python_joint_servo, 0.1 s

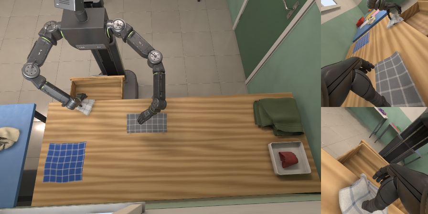R joints 89 24 -125 86 124 -74 -131, 413 -126 814, 4 0 -100, -100 4 -4, 57, tips 13 4 104, 18 74 105, 3 74 105, -11 75 102, -23 76 91. L joints 72 51 -80 54 120 -69 -78, 588 352 888, 0 0 -100, -34 94 0, 81, tips 12 10 103, 18 -89 104, 3 -90 105, -11 -91 102, -23 -85 87. Torso joints 723. Base. Camera 1063 432 2217, -38 2 -92, 5 100 0
right.servo_j([1.557, 0.419, -2.179, 1.496, 2.161, -1.299, -2.280])
right.gripper.move(0.057)
right.move_thumb(0.013, 0.004, 0.104)
right.move_index(0.018, 0.074, 0.105)
right.move_middle(0.003, 0.074, 0.105)
right.move_ring(-0.011, 0.075, 0.102)
right.move_little(-0.023, 0.076, 0.091)
left.servo_j([1.253, 0.888, -1.395, 0.938, 2.098, -1.196, -1.364])
left.gripper.move(0.081)
left.move_thumb(0.012, 0.010, 0.103)
left.move_index(0.018, -0.089, 0.104)
left.move_middle(0.003, -0.090, 0.105)
left.move_ring(-0.011, -0.091, 0.102)
left.move_little(-0.023, -0.085, 0.087)
torso.move(0.723)
base.move(0.000, 0.000, 0.000)

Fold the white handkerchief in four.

right.servo_j([1.577, 0.467, -2.175, 1.538, 2.187, -1.233, -2.161])
right.gripper.move(0.056)
right.move_thumb(0.013, 0.005, 0.104)
right.move_index(0.018, 0.073, 0.105)
right.move_ring(-0.011, 0.074, 0.102)
left.servo_j([1.248, 0.885, -1.394, 0.933, 2.098, -1.193, -1.369])
left.move_index(0.018, -0.090, 0.104)
left.move_little(-0.023, -0.088, 0.086)
torso.move(0.726)
